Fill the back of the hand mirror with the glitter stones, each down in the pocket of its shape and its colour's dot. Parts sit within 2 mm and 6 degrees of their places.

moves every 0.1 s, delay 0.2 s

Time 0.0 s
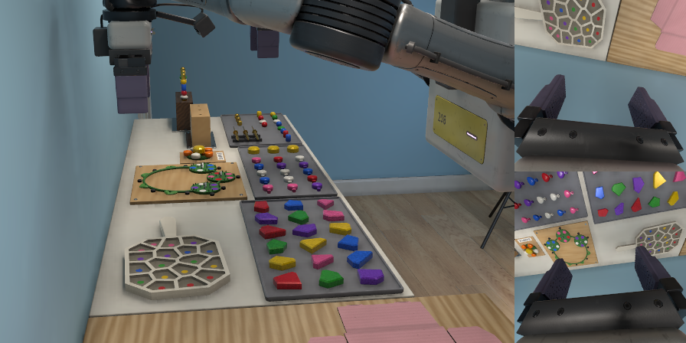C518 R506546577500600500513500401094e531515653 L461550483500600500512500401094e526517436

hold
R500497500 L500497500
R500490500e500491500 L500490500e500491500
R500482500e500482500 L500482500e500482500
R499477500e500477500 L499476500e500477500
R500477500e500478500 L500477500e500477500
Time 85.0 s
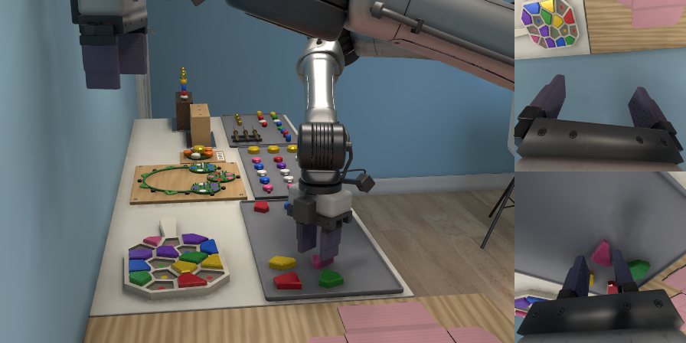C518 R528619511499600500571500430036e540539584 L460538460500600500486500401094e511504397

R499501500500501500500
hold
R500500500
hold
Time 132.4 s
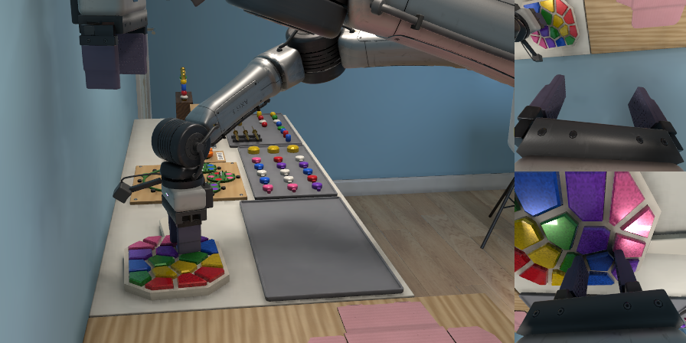C518 R472620520500600501464499593041e530543567 L460538460500600500486500401094e511503397

R508480491500482500540
R514476484500469500540
R519476478500460500540e499481500
R521477475500454500533
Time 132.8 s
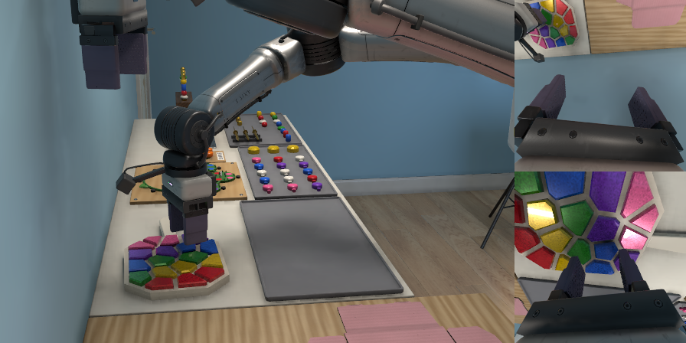C518 R474613517500600501448499585056e531539569 L460538460500600500486500401094e511503397

R521477475500452499500
R522477475500452499500
R522477475500453499500
R522477475500453500500
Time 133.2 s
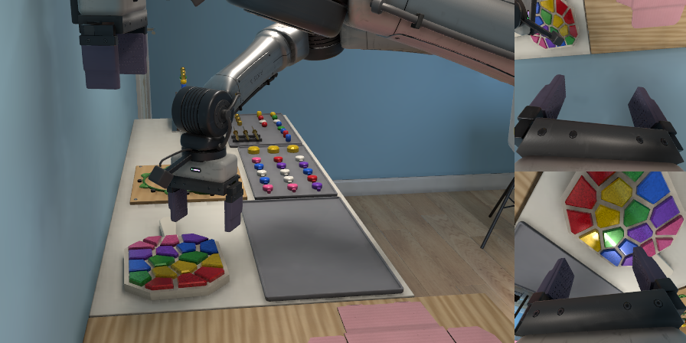C518 R482604508499600501409499542087e531532569 L460538460500600500486500401094e511503397

R522477475500452500500
R522476474500452499500e497485490
R521477474500453499500e497485489
R520478477500455499500e497487489
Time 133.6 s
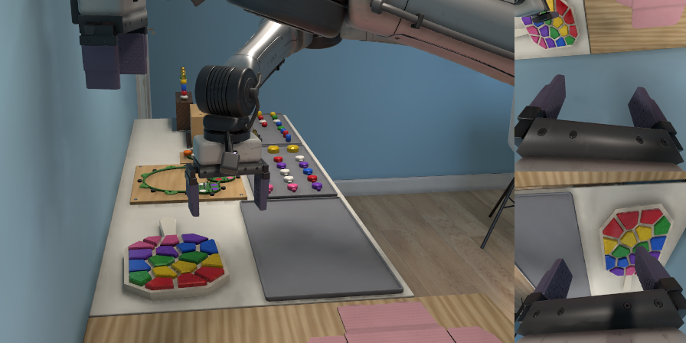C518 R492593496499600500406499465093e530527567 L460538460500600500486500401094e511503397

R519480479500459499500
R513486485500471500500
R507493491500483500500
R503497496
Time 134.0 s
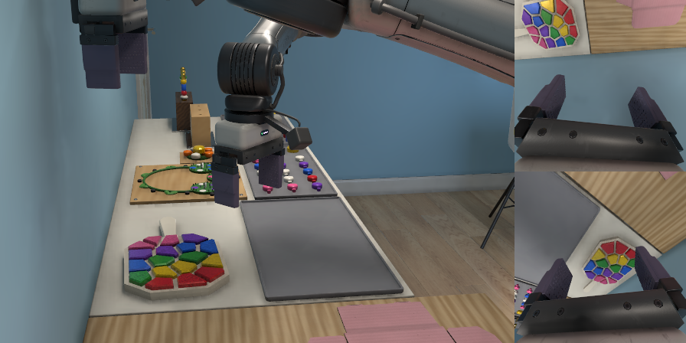C518 R501584487499600500444500417093e529521562 L460538460500600500486500401094e511503397

R501499499
hold
hold
hold
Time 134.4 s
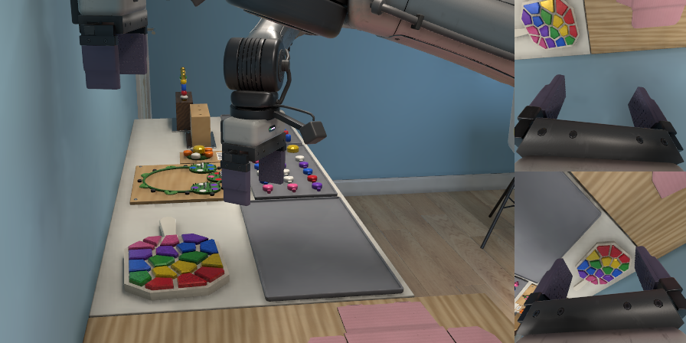C518 R502583485499600500453500412093e528521561 L460538460500600500486500401094e511503397

hold
hold
hold
hold
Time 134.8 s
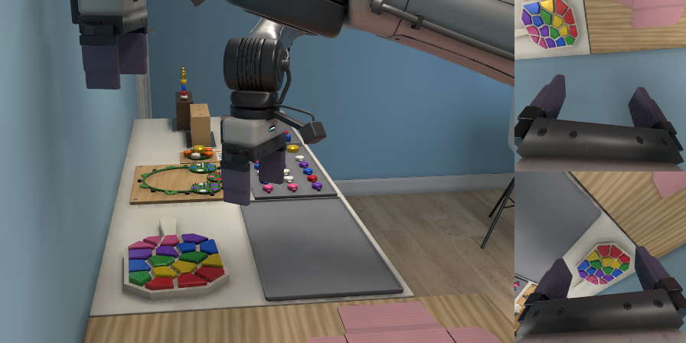C518 R502583485499600500452500412093e528521561 L460538460500600500486500401094e511503397

hold
hold
hold
hold
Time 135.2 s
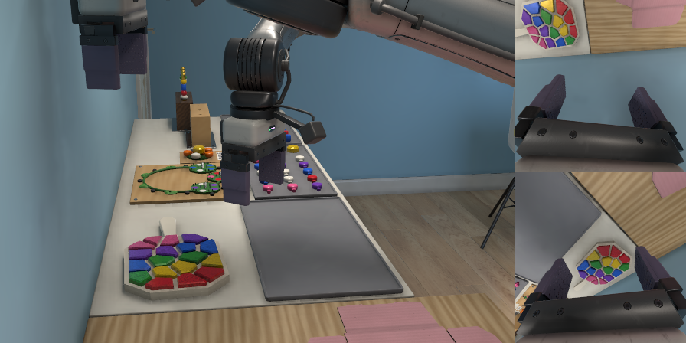C518 R502583485499600500452500412093e528521561 L460538460500600500486500401094e511503397

done
